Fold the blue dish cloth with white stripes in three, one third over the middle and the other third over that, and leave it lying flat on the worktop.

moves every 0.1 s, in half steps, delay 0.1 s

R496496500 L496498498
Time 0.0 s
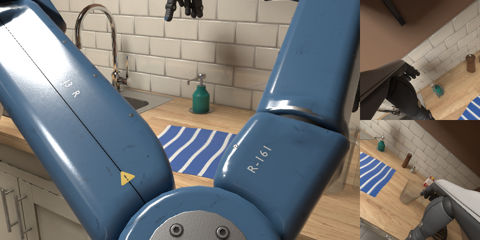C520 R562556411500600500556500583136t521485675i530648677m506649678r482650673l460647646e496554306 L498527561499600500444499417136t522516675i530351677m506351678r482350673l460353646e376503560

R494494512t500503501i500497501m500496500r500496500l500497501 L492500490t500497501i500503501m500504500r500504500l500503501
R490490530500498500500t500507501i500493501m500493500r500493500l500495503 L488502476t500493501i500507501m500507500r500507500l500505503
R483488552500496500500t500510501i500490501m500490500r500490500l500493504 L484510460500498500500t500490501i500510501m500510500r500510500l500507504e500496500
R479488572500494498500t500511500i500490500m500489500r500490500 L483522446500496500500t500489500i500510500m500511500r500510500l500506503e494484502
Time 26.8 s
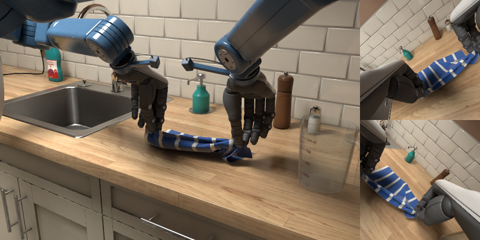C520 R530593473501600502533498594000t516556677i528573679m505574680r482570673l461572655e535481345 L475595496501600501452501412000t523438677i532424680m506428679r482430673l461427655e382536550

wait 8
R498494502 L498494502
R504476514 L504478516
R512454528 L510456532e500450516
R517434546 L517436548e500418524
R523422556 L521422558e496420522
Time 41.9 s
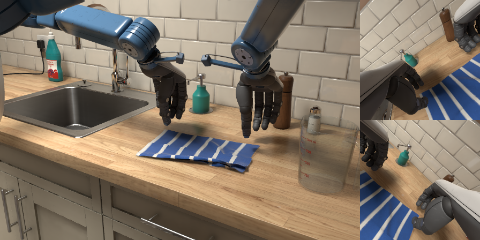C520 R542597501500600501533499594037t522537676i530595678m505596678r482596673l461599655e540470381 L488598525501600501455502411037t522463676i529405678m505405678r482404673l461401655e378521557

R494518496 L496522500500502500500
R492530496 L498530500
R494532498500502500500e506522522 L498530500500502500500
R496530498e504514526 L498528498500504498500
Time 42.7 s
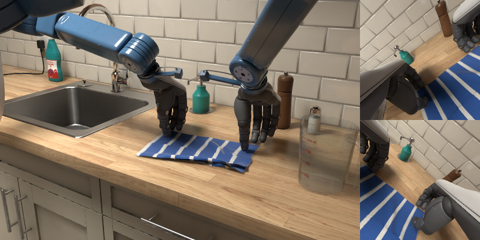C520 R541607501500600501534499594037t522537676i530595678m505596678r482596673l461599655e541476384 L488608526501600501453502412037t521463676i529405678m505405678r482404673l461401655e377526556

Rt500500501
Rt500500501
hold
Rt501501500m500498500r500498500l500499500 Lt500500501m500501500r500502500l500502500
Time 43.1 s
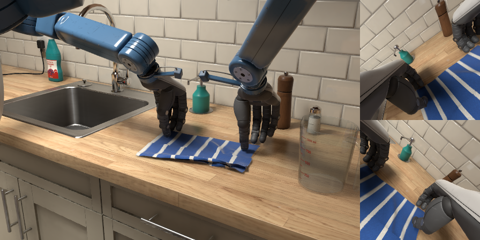C520 R541607501500600501534499594036t521538677i530595678m505596678r482596673l461599655e541476385 L488608525501600501453501412036t521461676i529405678m505405678r482404673l461401655e377526556

R498502496t501504500i500496500m500495500r500495500l500495500 L496504498t500497500i500503500m500505500r500505500l500505500
R496502494t501505500m500495500r500495500 L496504496t500496500r500505500l500505500
R496500492502502498500i500496500m500495500r500495500l500495500e502508498 L494504494t500496500i500503500m500505500r500505500l500506500
R496500492t500505500i500496500m500495500r500495500l500496500e502506498 L494504492i500503500m500505500r500505500l500506500
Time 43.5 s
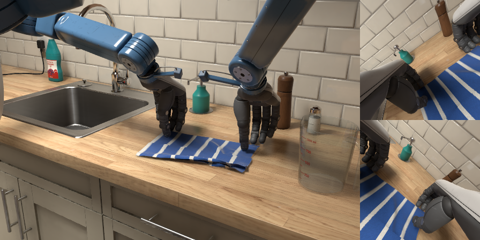C520 R540607500500600501534499594029t521541677i530591678m506591678r482591673l461595655e541475385 L488608525501600501453501412030t521459676i529407678m505409678r482409673l460406655e377526556

R494500492t500504500i500496500m500495500r500495500l500496500e500500502 L494502492t500497500i500503500m500505500r500505500l500506500
R494500492502500500500t500504500i500496500m500495500r500495500l500496500e500498504 L494502492504500498500t500498500i500503500m500505500r500505500l501506500
R494500492t500504500i500496500m500495500r500495500l500496500e500502502 L494502492t500498500i500503500m500505500r500505500l501506500
R494500492504500498500t501504500i500496500m500495500r500495500l500496500e502510494 L494502492t500498501i500503500m500505500r500505500l500506500
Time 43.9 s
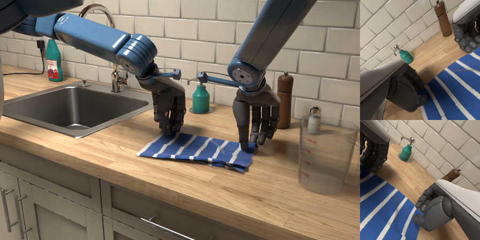C520 R540607499501600502535498594018t521546676i530587678m506585678r482585673l461590655e541475383 L487608524501600502453502412020t521454676i529411678m505415678r482415673l461413655e378526556

R494500492t501504500i500496500m500495500r500495500l500496500e504516488 L494502492502500500500i500504500m500505500r500506500l500505500
R494500492t501504500i500496500m500495500r500495500l500496500e504516490 L494502492504500498500t501499501m500505500r500506500l500505500
R494500492502500500500t500504500i500496500m500494500r500495500l500496500e502512492 L492502492504500498500t501498501i500504500m500505500r500506500l500506500
R494500492504500498500t500503500i500496500m500494499r500494500l500496500e502514490 L492502492t501498501i500504500m500505500r500506500l500506500
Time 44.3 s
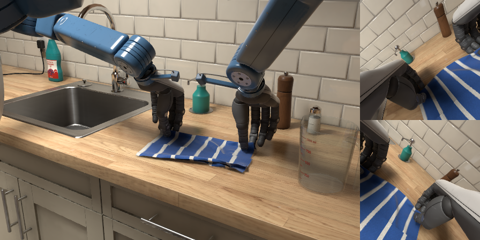C520 R539607497502600504535496594007t521552676i530582678m506579678r482579673l461584655e541477380 L486608522502600504453504412009t520448676i529415678m505421678r482422673l461420655e378526556

R496500494t500503500i500495500m500494499r500494500l500496500e502510498 L494502494502500500500t501499501m500505500r500506500l500506500
Rt501503500i500495500m500495500r500494500l500495500e502506502 Lt500498501i500504501m500505500r500505500
R498500498t501503500i500495500m500496500l500495500 Lt500498501i501504501m500506500
Rt501504500i500495500m500497500l500495500 Lt500497501i500505500
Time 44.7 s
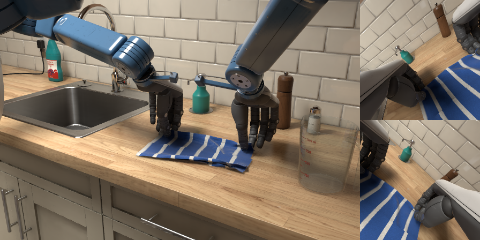C520 R539607497502600505535494594000t521555676i530577678m505572678r482572673l460579655e541478378 L486608521502600505453505412000t521444676i529419679m505427678r482429673l461427655e378527556

Ri500494500l501495500 Lt500496500i500507499
Rt501500500m500499499 Lt500499499i500507499
Rt502515495i499490496m501494497 Li500507499
Rt504530488i498483492m501490495l500499500 Li500508499
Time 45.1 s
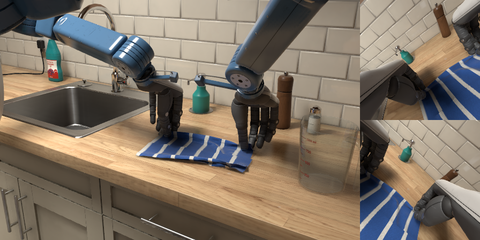C520 R539606497502600505535494594000t521555677i530574679m505571678r482570673l461573655e541478378 L486607521502600505453505412000t521444677i530424679m505427680r482430673l461427655e379527556

Rt505541481i498478489m501488494 Lt501489497i499506497m501505497
R498500498500500500500i498477490m501488494 L496502498t503474491i499513494m501509495
R498494500496500502500i495478490 L496496500496500502500t505461483i498520490m501512493
R498484500492500504500t504535483i489484492 L498486500494500502500t505459481i498522490m501514493
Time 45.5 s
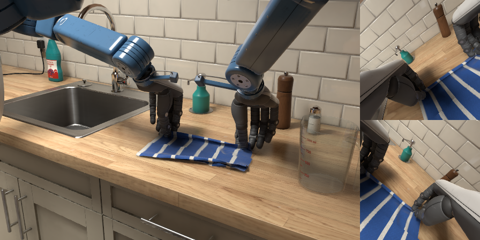C520 R539607496502600505534495594000t522561675i539570677m505571678r482570673l461573655e541478378 L486608521502600504453505412000t521443677i531424679m505428679r482430673l461427655e379527556

R498474498 L496474498494500502500
R494468492i493479491 L494464490
R490468484 L490460482e506482500
R490470480t506533484i496477490 L490466478e510480498
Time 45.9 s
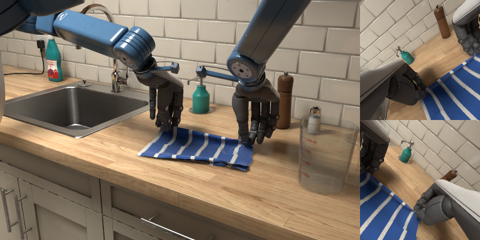C520 R538602495500600502535498594000t520562675i531575679m504572678r482570673l461573655e540471380 L486602520501600501453501412000t522441676i533424679m504430678r482430673l461427655e378525556

R494482488 L494478486e506492498
R496494496 Le504500498
L496500502
hold
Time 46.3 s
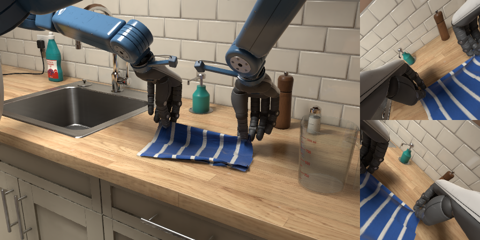C520 R538599493500600502535498594000t521562675i533575679m505572679r482570673l461573655e539469377 L485599518501600501453501412000t522441676i533424679m504430678r482430673l461427655e379522556

hold
hold
hold
R498496498 L496496498
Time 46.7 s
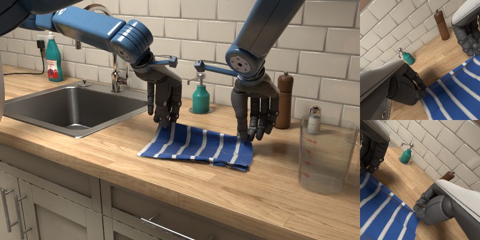C520 R538599494500600502534498594000t521562675i533575679m505572679r482570673l461573655e539468377 L485599518501600501453501412000t522441676i533424679m504430678r482430673l461427655e379522557

hold
hold
R496496496 L496496498
R492484486 L492482484
R486470474 L486468468
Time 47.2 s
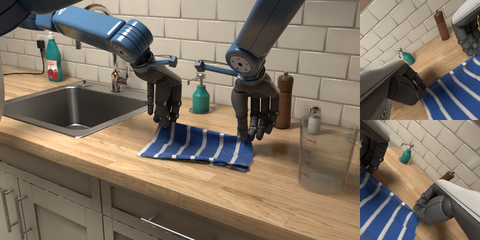C520 R538599493500600502534498594000t521562675i533575679m505572679r482570673l461573655e539468377 L485599518501600501453501412000t522441676i533424679m504430678r482430673l461427655e379522557

R480468460 L479466452
R477478452 L471476442e520496488
R477496446 L471496436e524504484
R477510448 L475512438
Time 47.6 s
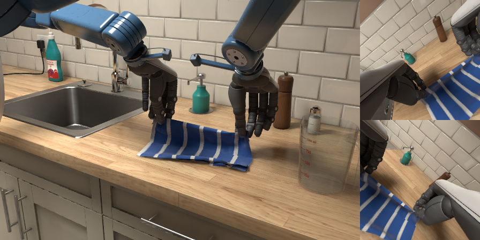C520 R535593486501600502535498594000t521562675i533575679m505572679r482570673l461573655e537467367 L481593508501600501453502412000t522441676i533424679m504430678r482430673l461427655e381521555

R481522456 L477528448
R482526466 L480534458
R486528474 L486534470
R490524482 L490530480
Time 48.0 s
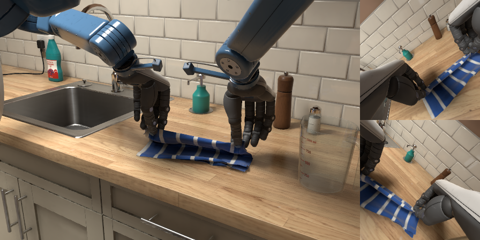C520 R531597476501600502535498594000t521562675i533575679m505572679r482570673l461573655e537473356 L476598497501600501453502412000t522441676i533424679m504430678r482430673l461427655e385525552

R494514490 L492520490e506508494
R496508496 L494512496
hold
L498500500
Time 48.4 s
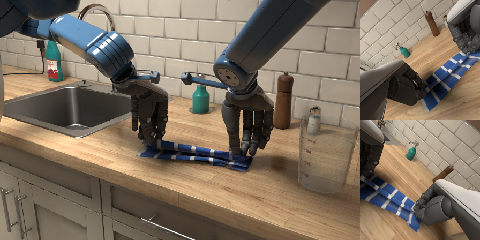C520 R530602474500600502534498594000t521562675i533575679m505572679r482570673l461573655e537477354 L475603494501600501453501412000t522441676i533424679m504430678r482430673l461427655e386528551

hold
hold
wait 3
R498498500
hold
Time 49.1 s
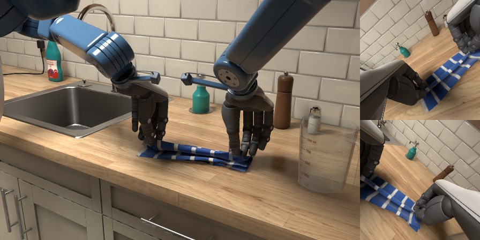C520 R530602474500600502534498594000t521562675i533575679m505572679r482570673l461573655e537477355 L475603494501600501453501412000t522441676i533424679m504430678r482430673l461427655e386528551

hold
hold
R496500496t504528487i495481492m502491495r500503500l499503501 L496502496t503467485i496518492m502507495r500497500l499497500
R494502492t502504496i497501497m501508498r499515501l498510501 L494504492t501492495i497499498m501490499r500490500l497486501
R492504488t500476501i498519500m501522500r499532502l499528501 L492506488t499521500i498482500m501474500r500475501l499471501
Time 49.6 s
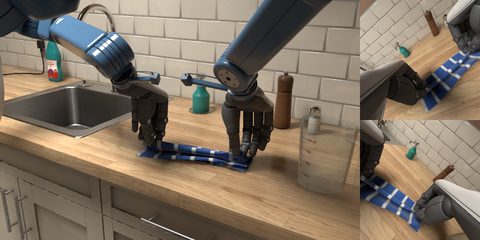C520 R530602474500600502534498594000t521562675i532575679m505572679r482572673l460574655e537477355 L475604494501600501453501412000t522441676i532423679m505429678r482428673l460426655e386528551

R490504484t500465502i499524500m501527500r500525500l499529500 L490506486t499533501i498479500m501471500r500472500l501471500
R488504482t500462503i498521499m501521500r502512498l502522499 L488504482t500535502i499478499l502480499
R488502480t500482501i499515499m500515500r501509498l502512499 L488502480t500517501i499485500m500487500r500488499l502490499
R488500478t500495500m500507500 L488500478t500504500i500492500m500494500r500493500
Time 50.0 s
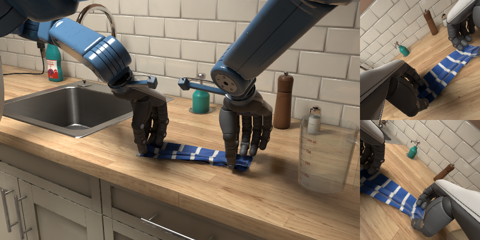C520 R528604471500600502535498594050t521528676i530600678m506600678r482598673l460605656e537480351 L474605491501600501453501412051t521472676i530400678m506399678r482400673l460394656e387530550

R488498476t500502500 L488498478
R488496476i500501500 L486496478r500498500
R488492476 L486492478e512498490
R488480480 L488480480
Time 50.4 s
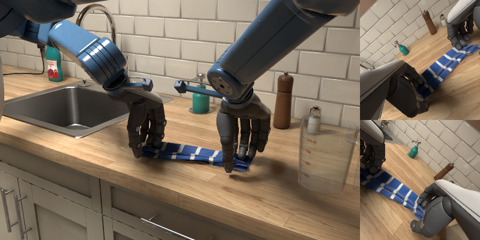C520 R526604466501600502535498594056t521528676i530605678m506605678r482606672l461609655e535483344 L472605486501600501453501412057t521473677i530395678m506395678r482394673l461391655e388532548

R490466486498500500500 L492468486
R496458498492500502500 L498460498494500504500
R504456512486500506500 L504458514488500506500
R512464528480500508500 L510466532482500508500
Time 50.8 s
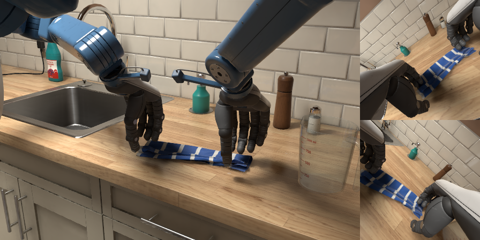C520 R525597464499600499535501594056t521528676i530605678m506605678r482606672l461609655e533478342 L471598484499600499453498412057t521473677i530395678m506395678r482394673l461391655e389530548

R516476540476500510500e496380644 L513478544478500510500e466490526
R514490542476500510500e490404648 L514492542476500510500e466496522
R512504534480500508500 L514506534480500508500
R506508520488500506500 L508510518486500504500
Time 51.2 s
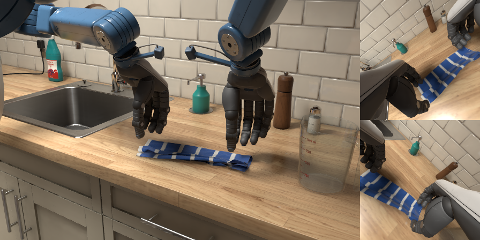C520 R528594470493598484534517592056t521528676i530605678m506605678r482606672l461609655e532454369 L473595491493599485453483413057t521473677i530394678m506395678r482394673l461391655e383528553

R502502506496500502500
hold
hold
R496500498 L496500498
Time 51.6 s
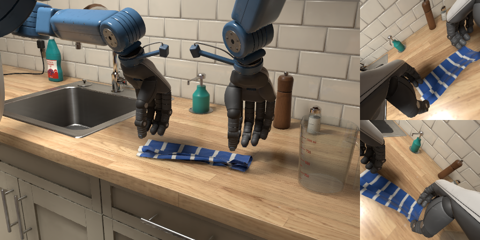C520 R529595472490597479533523591056t521528676i530605678m506605678r482606672l461609655e531448380 L475596493491597479454477414057t521473677i530394678m506395678r482394673l461391655e380529554

R496518500 L492518494
R494534496 L488534484
R494532490 L490532480
R492518486 L492520482
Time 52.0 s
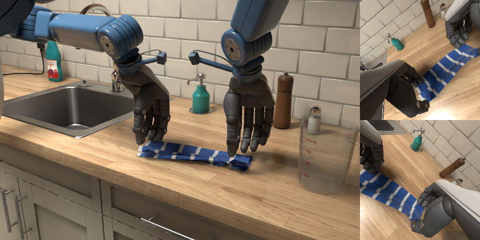C520 R529600472490597478533524591056t521528676i530605678m506605678r482606672l461609655e533452380 L473601491491597479454477414057t521473677i530395678m506395678r482394673l461391655e380532553

R488508480 L488508480
R484502474 L484504476
R484500472 L484502472
R484500472 L484500472e512502492
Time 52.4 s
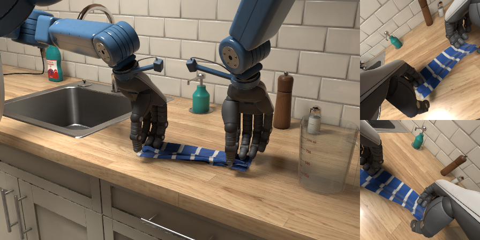C520 R527602467491597479534523591056t521528676i530605678m506605678r482606672l461609655e534456375 L472603486491597479454477414057t521473677i530394678m506395678r482394673l461391655e381535552

R486500474 L486500472
R484500472 L486498474
R484500472 L484498472
R484498472 L484498472
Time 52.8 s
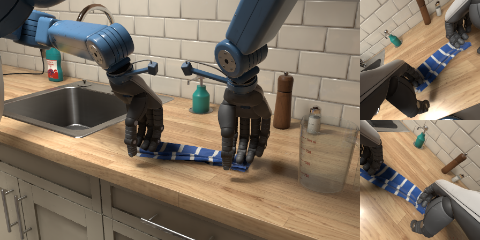C520 R525603462491597479534523591056t521528676i530605678m506605678r482606672l461609655e534459368 L469604480491597479454477414057t521473677i530394678m506395678r482394673l461391655e383536550

R484498470e498498486 L484500472
R484498472e498498486 L486500472
R484500472e498500486 L486500472
R486500474 L486500474
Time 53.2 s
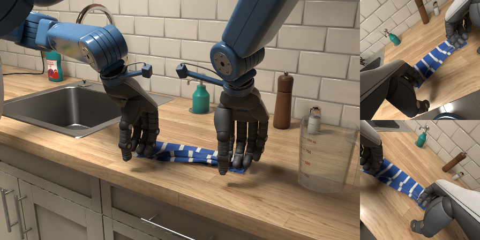C520 R522603456491597479534523591056t521528676i530605678m506605678r482606672l461609655e534460361 L466604474491597479454477414057t521473677i530394678m506395678r482394673l461391655e385537548

R486500476 L486500476
R486500478 L488500478
R488494480 L488496480
R488484482 L488484482e512490496
